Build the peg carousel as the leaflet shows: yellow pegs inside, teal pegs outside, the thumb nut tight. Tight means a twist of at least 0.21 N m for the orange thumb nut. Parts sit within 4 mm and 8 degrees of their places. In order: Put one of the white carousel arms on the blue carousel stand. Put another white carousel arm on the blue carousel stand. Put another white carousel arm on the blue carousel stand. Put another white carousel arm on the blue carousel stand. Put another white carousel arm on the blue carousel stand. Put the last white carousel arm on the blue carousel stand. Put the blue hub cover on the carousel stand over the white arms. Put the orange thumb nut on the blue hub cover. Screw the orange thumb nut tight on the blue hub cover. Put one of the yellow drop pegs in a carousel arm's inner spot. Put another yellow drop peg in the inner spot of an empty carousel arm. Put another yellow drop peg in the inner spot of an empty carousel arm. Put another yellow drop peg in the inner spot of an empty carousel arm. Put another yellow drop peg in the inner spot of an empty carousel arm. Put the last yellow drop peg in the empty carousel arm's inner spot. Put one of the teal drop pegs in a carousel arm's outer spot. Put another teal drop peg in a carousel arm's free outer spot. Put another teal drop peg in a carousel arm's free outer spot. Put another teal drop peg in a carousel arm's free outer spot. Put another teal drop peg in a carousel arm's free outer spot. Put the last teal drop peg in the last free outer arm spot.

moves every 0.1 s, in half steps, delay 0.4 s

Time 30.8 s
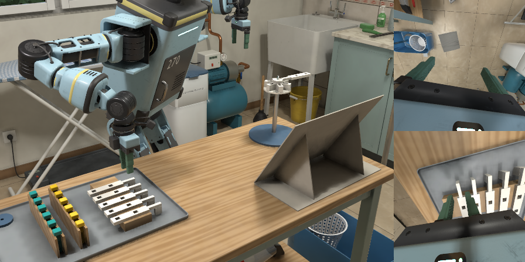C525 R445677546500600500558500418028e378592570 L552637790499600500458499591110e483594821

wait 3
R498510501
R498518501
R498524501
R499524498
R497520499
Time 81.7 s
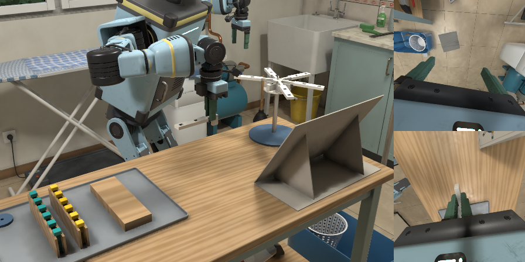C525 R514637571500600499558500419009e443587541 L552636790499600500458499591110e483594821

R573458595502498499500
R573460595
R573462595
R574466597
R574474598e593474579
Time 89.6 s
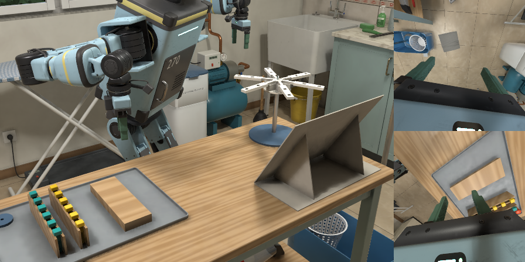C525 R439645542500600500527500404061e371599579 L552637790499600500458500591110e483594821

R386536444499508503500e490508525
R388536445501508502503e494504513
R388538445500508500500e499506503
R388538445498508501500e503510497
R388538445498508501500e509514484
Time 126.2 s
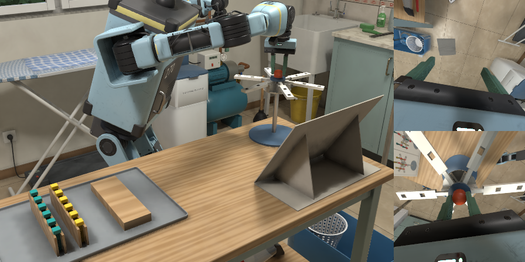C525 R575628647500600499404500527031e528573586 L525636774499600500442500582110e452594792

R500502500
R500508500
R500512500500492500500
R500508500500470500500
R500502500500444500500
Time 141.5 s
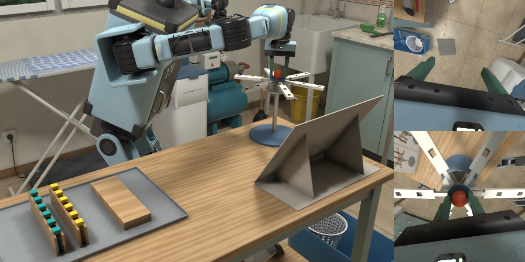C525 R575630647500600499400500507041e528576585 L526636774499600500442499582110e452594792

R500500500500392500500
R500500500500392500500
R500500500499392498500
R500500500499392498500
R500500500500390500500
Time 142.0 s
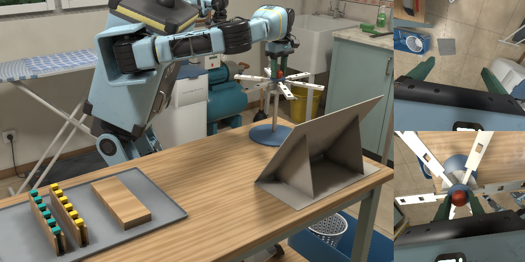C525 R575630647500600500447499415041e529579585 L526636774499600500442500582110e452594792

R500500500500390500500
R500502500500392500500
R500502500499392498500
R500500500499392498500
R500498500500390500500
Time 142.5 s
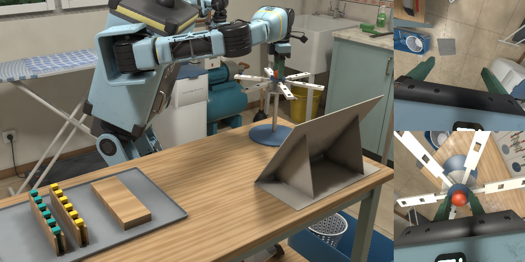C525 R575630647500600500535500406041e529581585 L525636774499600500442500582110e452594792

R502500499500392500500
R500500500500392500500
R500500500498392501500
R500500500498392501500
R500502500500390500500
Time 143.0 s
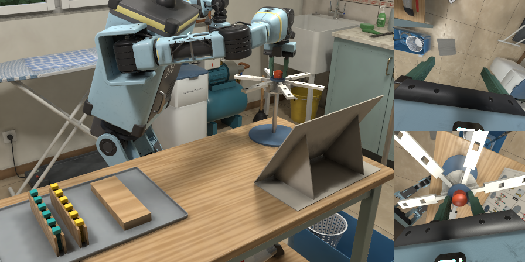C525 R575630647500600500599500490041e529583585 L525636774499600500442500582110e452594792

R500500500500390500500
R500500500500392500500
R500500500500392500500
R500500500500390500500
R500500500500390500500
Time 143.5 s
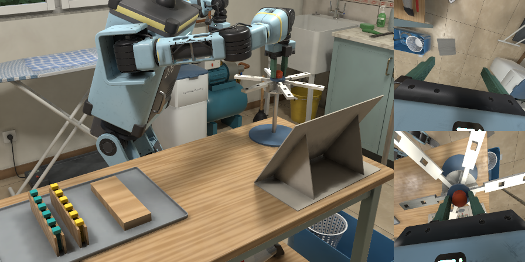C525 R575630647500600499569501572041e530584585 L526637774499600500442500582110e452594792

R500500500500392500482
R500500500500406500500
R500500500500428500500
R499500498500472500500
R500500500500524500500
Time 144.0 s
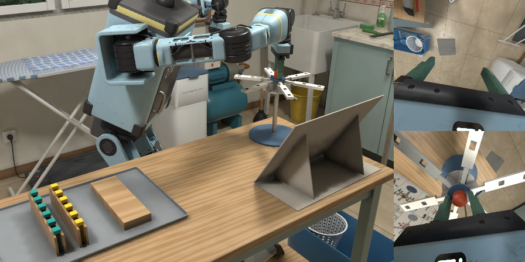C525 R575630647500600499465501594037e530585585 L526637774499600500442499582110e452594792

R500500500500568500500
R500500500500594500500
R499500498500606500500
R499500498500608500500
R499500498500608500500
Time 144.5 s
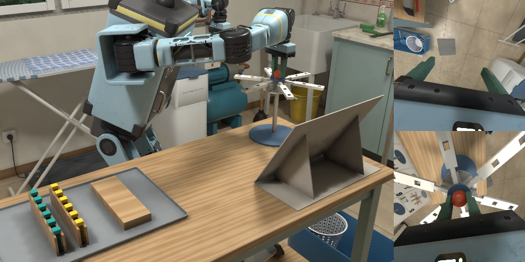C525 R575630647500600499459500591031e530585585 L526636774499600500442500582110e452594792

R499500498500610500500
R499500498500610500500
R499500498500608500500
R499500498500608500500
R499500498500610500500
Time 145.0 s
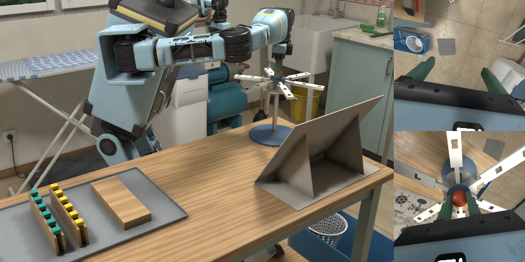C525 R575630647500600499546501589031e530584585 L526637774499600500442500582110e452594792

R499500498500610500500
R499500498502608499500e502490499
R499500498502610499500
R499500498500610500500
R499500498500608500500
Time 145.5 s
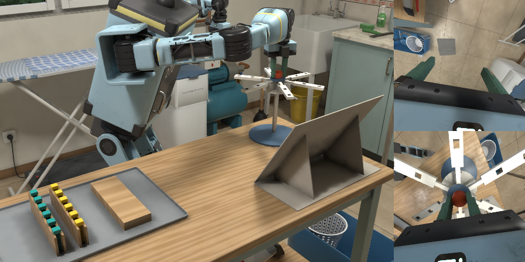C525 R575630647500600499600500508031e529583585 L526637774499600500442500582110e452594792

R499500498500608500500
R499500498500610500500
R499500498500610500500
R497500499502610499500
R498500501502608499500
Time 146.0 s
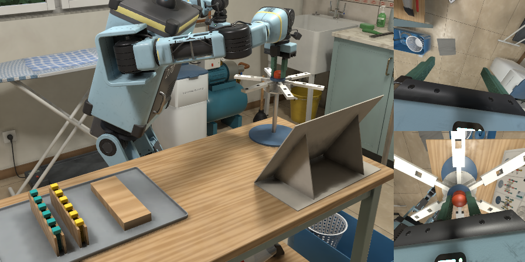C525 R575630647500600499560499420031e529581585 L526637774499600500442500582110e452594792

R498500501503608501500
R498500501503608501500
R498500501503610501500
R498500501502610499500e497486499
R498500501502608499500
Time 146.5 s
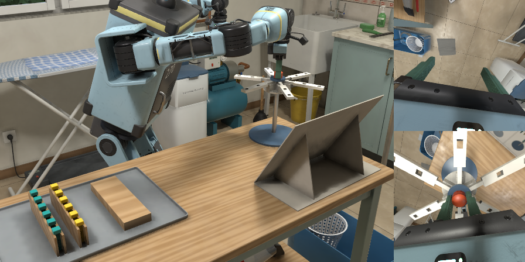C525 R575631647500600499454499411031e529580585 L526637774499600500442499582110e452594792

R500500500502608499500
R500500500502594499500
R500500500500574500500
R500500500500546500500
hold
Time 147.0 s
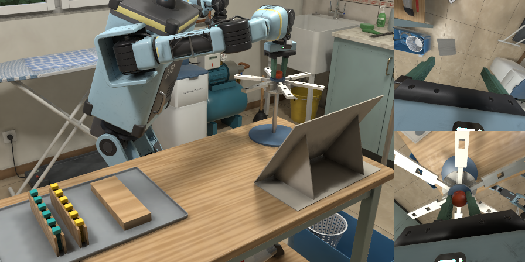C525 R575631647500600499400500492031e528577585 L526637774499600500442499582110e452594792

R500500500500504500500
hold
R500500500500500500514
R500500500500500500510
hold
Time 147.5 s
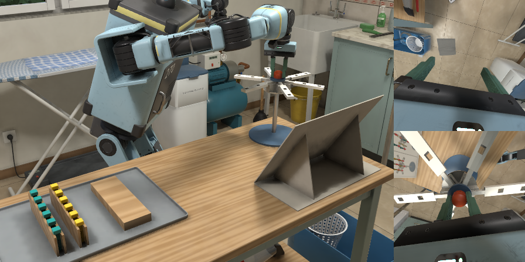C525 R575631647500600499404500529031e528576585 L526637774499600500442499582110e452594792

hold
hold
R500500500500482500500
R500500500500458500500
R500500500500430500500
R500500500500406500500
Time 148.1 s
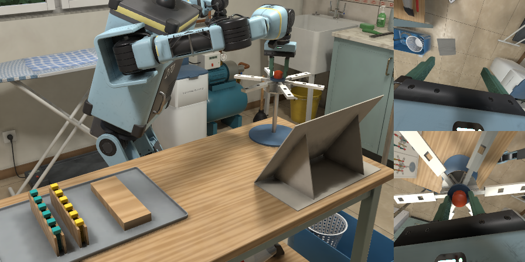C525 R575631647500600499404500529041e528576585 L526636774499600500442500582110e452594792

R500500500500394500500
R500500500500390500500
R500500500499392498500
R500502500499392498500
R500500500500390500500
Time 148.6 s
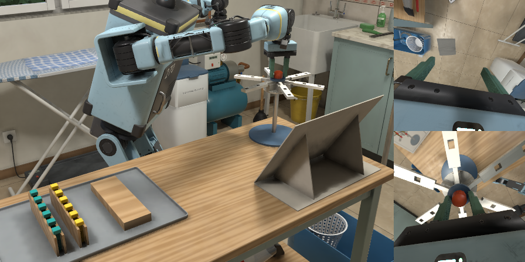C525 R575631647500600499412499452041e529578585 L526636774499600500442499582110e452594792

R500500500500392500500
R500500500500392500500
R500500500500392500500
R500500500500390500500
R500500500499390498500
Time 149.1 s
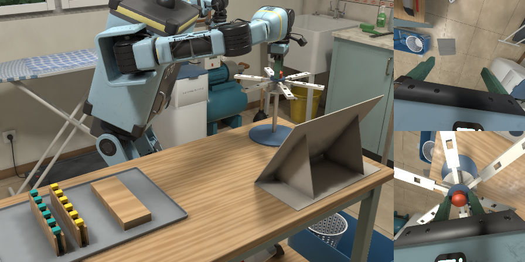C525 R575631647500600499494499400041e529580585 L526636774499600500442500582110e452594792

R500500500499392498500
R500500500500392500500
R500500500500392500500
R500500500500392500500
R500500500498390501500
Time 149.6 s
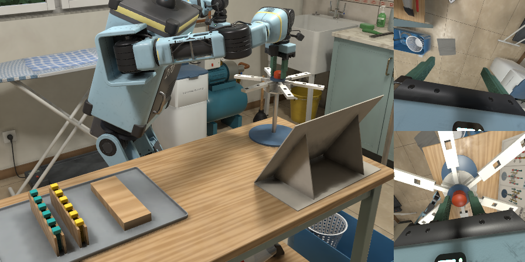C525 R575631647500600499582499443041e529582585 L526636774499600500442500582110e452594792

R500502500498390501500
R500502500500392500500
R500500500500392500500
R500500500500390500500
R500500500500390500500
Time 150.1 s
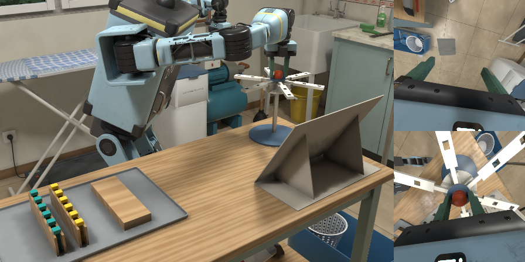C525 R575631647500600499592501540041e530583585 L526637774499600500442500582110e452594792

R500500500500392500500
R500500500500390500500
R500500500500392500500
R500500500500392500482
R500500500500406500500
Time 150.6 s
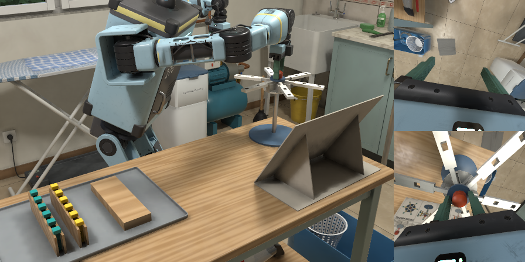C525 R575631647500600499515501599041e530585585 L526637774499600500442500582110e452594792

R500500500500426500500
R499500498500454500500
hold
R500500500500496500500
hold
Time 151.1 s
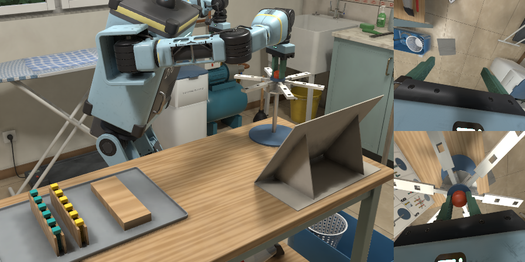C525 R575631647500600500437500577031e530585585 L526637774499600500442500582110e452594792

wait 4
R500502500
hold
hold
R500502500500524500500
R500502500500550500500
R500502500500576500500
R500502500500594500500
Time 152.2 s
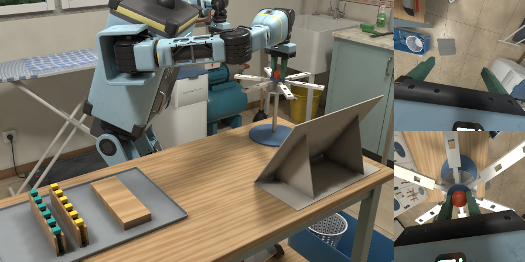C525 R575631647500600500433500575031e530585585 L525636774499600500442500582110e452594792

R500502500500602500500
R499502498500604500500
R499502498500602500500
R499502498500602500500
R499502498500604500500
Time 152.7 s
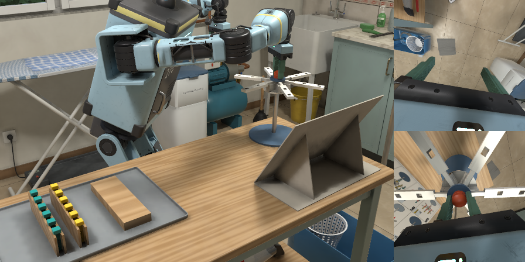C525 R575631647500600499498501600031e530585585 L525637774499600500442499582110e452594792

R499502498500604500500
R499502498500602500500
R499502498500602500500e497490499
R499502498500604500500
R499502498502604499500
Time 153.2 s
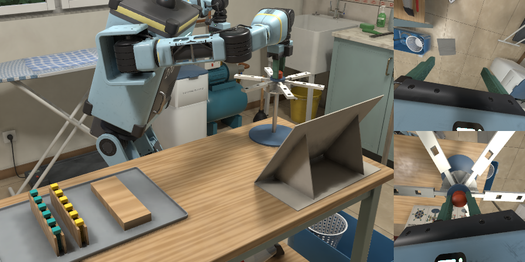C525 R575631647500600499574500567031e530584585 L526637774499600500442500582110e452594792

R499502498502604499500
R499502498500600500500
R499502498500584500500
R499502498500566500500
R499502498500554500500
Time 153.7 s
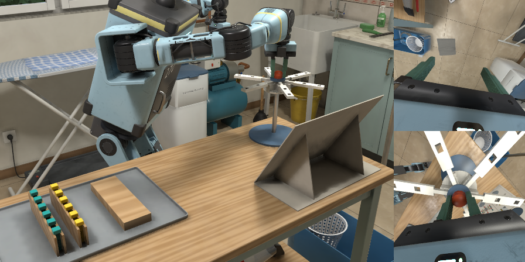C525 R575631647500600499598500478031e529582585 L526637774499600500442499582110e452594792

R499502498500546500500
R499502498500542500500
R499502498500542500500
R499502498500542500500
R499502498500542500500
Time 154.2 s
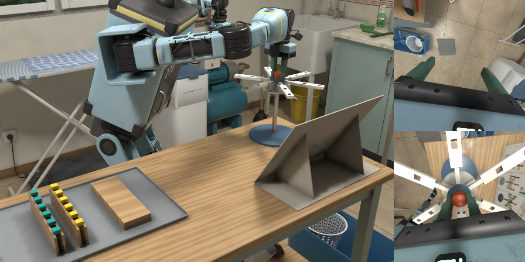C525 R575631647500600499560499420031e529582585 L526637774499600500442500582110e452594792

R497502499500542500500
R497502499502542499500
R497502499502542499500
R497502499501542502500
R498502501501542502500
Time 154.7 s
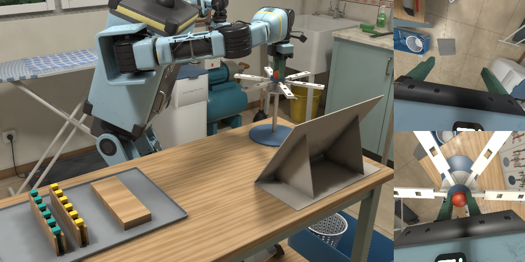C525 R575631647500600499525499403031e529581585 L526637774499600500442500582110e452594792

R498502501501542502500
R498502501501542502500
R498502501502542499500
R498502501502544499500
R500500500500494500500
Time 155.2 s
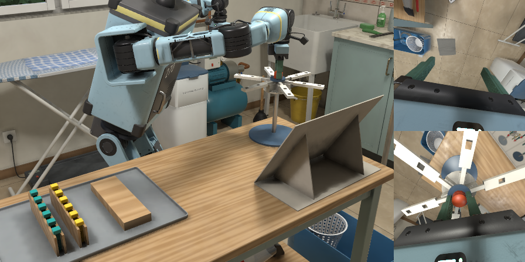C525 R575631647500600499486499401031e529581585 L526637774499600500442499582110e452594792

hold
hold
hold
hold
R500500500500516500500
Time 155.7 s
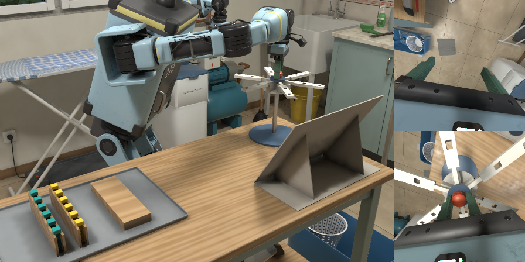C525 R575631647500600499473499404031e529581585 L525637774499600500442499582110e452594792

R500500500500534500500
R500500500500528500500
hold
hold
hold
hold
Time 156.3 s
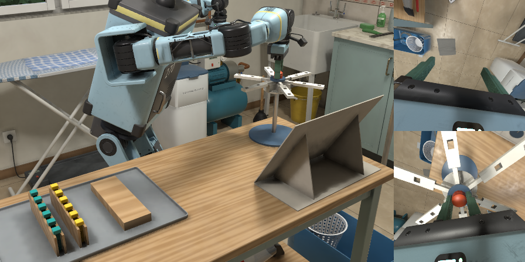C525 R575631647500600499461499408031e529580585 L526636774499600500442500582110e452594792

R500500500500504500515
hold
hold
hold
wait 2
R500484500
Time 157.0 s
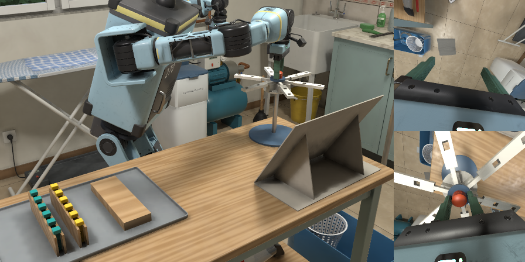C525 R575631647500600499459499409046e529580585 L526636774499600500442500582110e452594792

R500466500
R500448500
R500442500
R500448500
R500462500
R500480500
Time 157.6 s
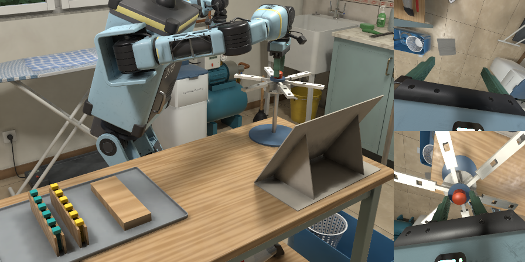C525 R575626647500600499458499409046e528577586 L526636774499600500442499582110e452594792

hold
R500500500
hold
hold
B501503498
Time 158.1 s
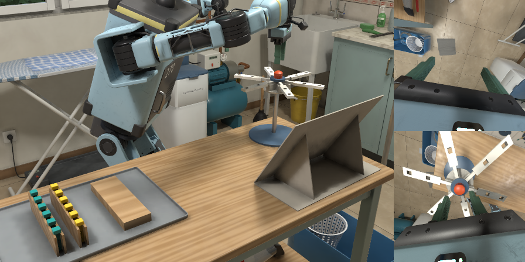C525 R575616647500600499458499409046e528573587 L526637774499600500442499582110e452594792

B502509494
B504516489
B505522485
B506527482
B507530480
B508533478
B509535477
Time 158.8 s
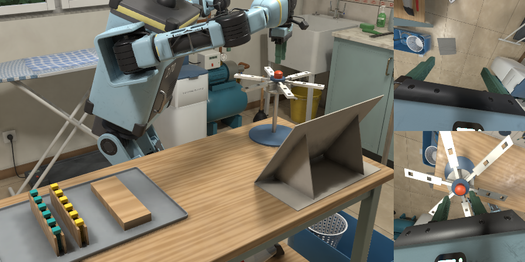C525 R578616648501600499455499410046e529573590 L532636777499600500445499583110e459594797

B509535476
B509533477
B508531479
B507528481
B505523484
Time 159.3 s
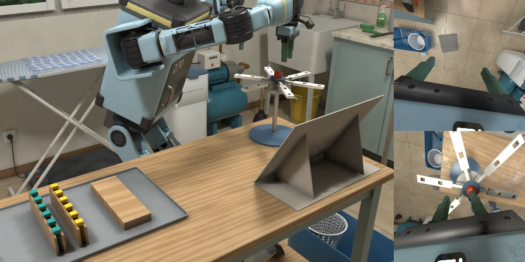C525 R586616654500600499448499414046e532573600 L551637787499600500452499588110e479594812

B504518488
B503512492
hold
hold
hold
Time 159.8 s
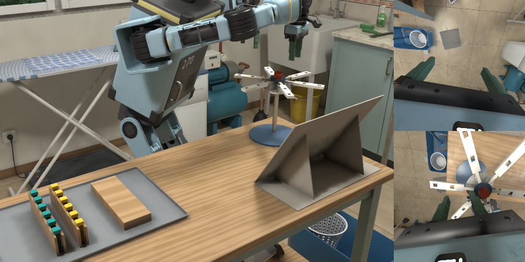C525 R593616658500600499443499418046e535573608 L567637793499600500458500591110e497594822

hold
hold
hold
hold
hold
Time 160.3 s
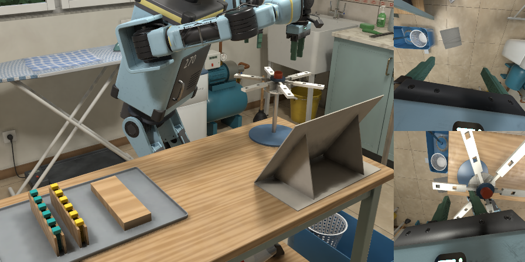C525 R593616658500600499442499418046e536573608 L568636792499600500458499591110e498594823

R481488488500498500500
R460478472500496500500
R434478454500494500500
R413488442500490500503
R399494433500488500500
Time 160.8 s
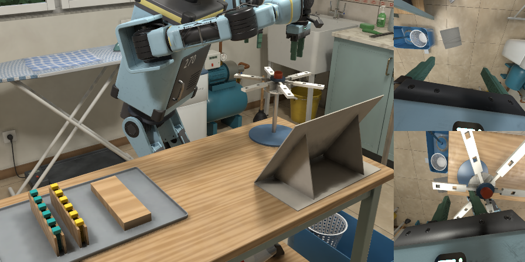C525 R592615657500600499443499418046e535572606 L568637793499600500458500591110e499594823

R392498427501486502495
R393504422501484502500
R396508419501484502500
R397512416499484503500
R399516416499482503500
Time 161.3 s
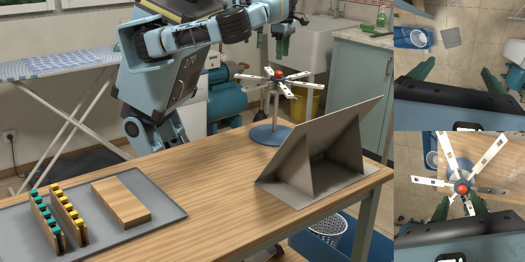C525 R572612643501600499449500414047e523571581 L568637793499600500458500591110e499594823

R404520414499480503500
R405524409501480502503e384528428
R407526409501480502500e375530437
R409526408498480501493e366534447
R411526407498478501500e355534459
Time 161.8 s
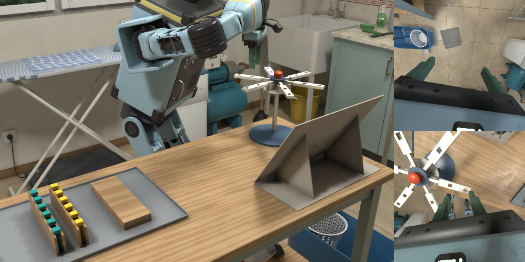C525 R545615621501600499463500407044e499577556 L568637793499600500458500591110e499594823

R409528408499478503500
R409528408499478503500
R411526407498478501500
R409526408498478501500
R406526411499478503500
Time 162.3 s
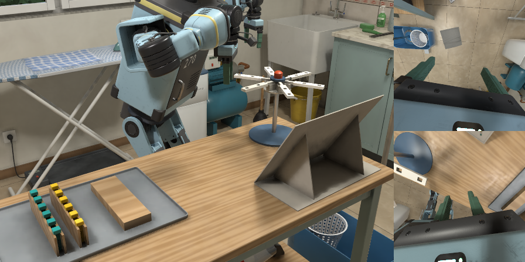C525 R520622597501600500482500402040e461586544 L568637793499600500458500591110e499594823

R403526414499478503503
R399526418498478501497e368516570
R395526423498476501500e378518579
R392528431498476501500e391516587
R388526439498478501500e405516590
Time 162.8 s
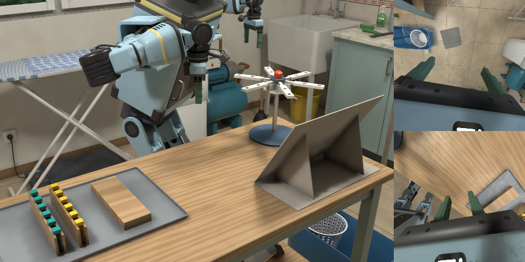C525 R496629572500600500502500400042e419592552 L568636793499600500458500591110e499594823

R384526445501478502500e419510592
R383526449500480500500e430486594
R380528450499480503497
R378524451498480501500
R382524452498480501500e467508567
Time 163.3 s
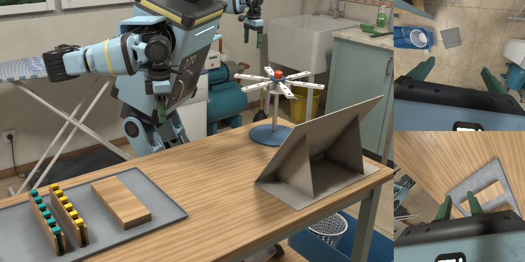C525 R464637552501600500525500403037e391596576 L568636793500600500458500591110e498594823

R382526452499480503500e477510553
R382526452499482503500e484508542
R380526452500484500500e488506532
R383530454500484500503e494508517
R387542454499486503500e498512507
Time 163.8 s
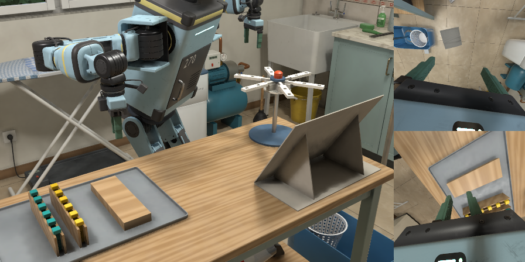C525 R435644540500600500540500409034e379595596 L568637793499600500458500591110e499594823

R397552457499488503495e501516497
R422564467498488501500e504522492
R449570476498490501500e505524490
R476562487e505522492
R496542495e503516497
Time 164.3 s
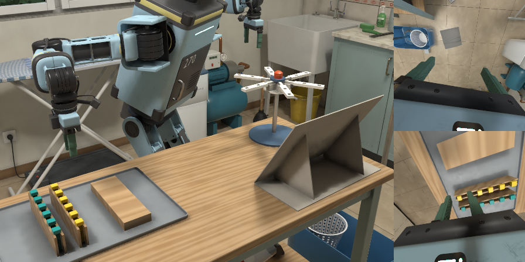C525 R401655527500600501554500416033e378598601 L568637793499600500458500591110e499594823

R504522499
R504508499500500500500
hold
hold
R500500500
